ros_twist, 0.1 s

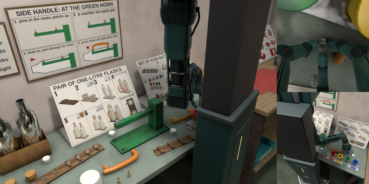R 158 -350 768, 0 0 -100, 38 92 0, 17, tips 0 -18 152, 15 9 152, -13 7 151. Base. Camera -327 627 1391, 63 -64 -44, -73 -68 -5

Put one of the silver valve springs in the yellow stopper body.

twist: {linear: {x: -0.012, y: 0.007, z: 0.095}, angular: {x: 0.00, y: 0.00, z: 0.00}}
gripper: {position: 0.015}
thumb: {thumb_x: 0.000, thumb_y: 0.000, thumb_z: 0.000}
index: {index_x: 0.000, index_y: 0.000, index_z: 0.000}
middle: {middle_x: 0.000, middle_y: 0.000, middle_z: 0.000}
cmd_vel: {linear: {x: 0.000, y: 0.000}, angular: {z: 0.00}}
